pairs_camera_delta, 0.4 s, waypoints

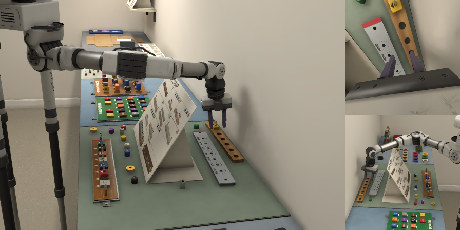R 179 39 1440, 10 92 39, 99 -12 3, 40. Base. Camera 670, 4 -92 -39

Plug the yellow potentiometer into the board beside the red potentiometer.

position x=-5 y=-30 z=+97 rotation rx=+0.5 ry=-7.3 rz=-3.4 | base forward=+0 left=+0 turn_left=+0.0
